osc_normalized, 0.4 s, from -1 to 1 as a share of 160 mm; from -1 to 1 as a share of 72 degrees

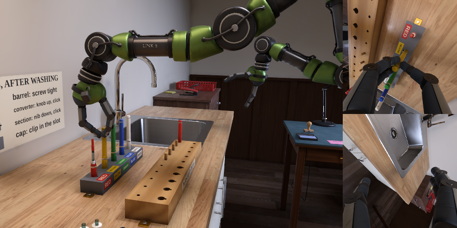R 393 -338 201, 67 -27 -70, 64 -26 72, 126, tips 0 -75 146, 12 74 147, -12 74 147. L 721 308 143, -25 -9 -96, 91 32 -27, 1, tips 0 8 144, 12 -7 146, -12 -11 146. Base. Camera 306 1034 365, 27 -94 -20, -96 -28 2

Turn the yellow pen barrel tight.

[0.000, 0.000, 0.000, 0.000, 0.000, 0.000, -1.00, 0.000, 0.000, 0.000, 0.000, 0.000, 0.000, 0.000, 0.000, 0.000, -0.007, 0.004, -0.001, -0.001, 0.001, 0.240, 0.62, 0.000, 0.077, 0.017, 0.000, -0.078, 0.010, 0.000, -0.066, 0.006, 0.000, 0.000, 0.000]
